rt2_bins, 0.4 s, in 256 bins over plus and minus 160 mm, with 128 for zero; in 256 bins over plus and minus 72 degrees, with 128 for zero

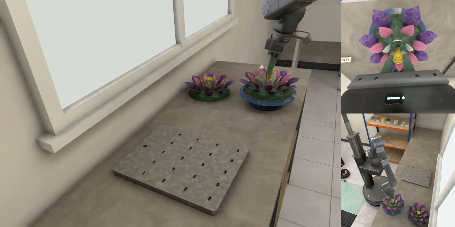R 469 -461 151, 20 0 -98, -2 100 0, 29. Base. Camera 302 566 547, 46 -73 -50, -87 -49 -8

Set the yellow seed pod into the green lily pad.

0 130 128 123 128 128 128 202 128 128 128
